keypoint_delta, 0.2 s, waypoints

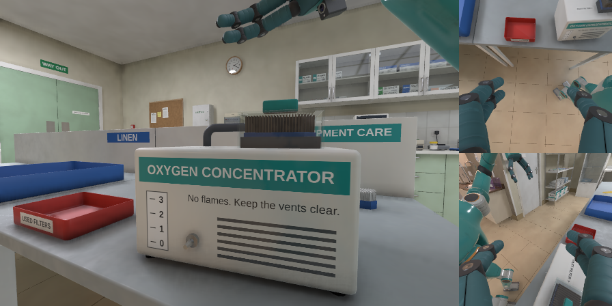R 16 -165 242, -89 38 -24, -25 3 97, 102, tips 0 -61 145, 12 58 147, -12 58 147. L -413 -200 68, 19 90 40, 91 0 -42, 102, tips 0 61 146, 12 -58 147, -12 -58 147. Base. Head -12 3. Camera 978, 0 5 100, 100 0 0

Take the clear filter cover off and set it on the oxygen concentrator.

R505484498497543539538549527t500506500i500495500m500495500 L534514522497499467556501502t500494500i500511500m500511500 B500500500 E501500
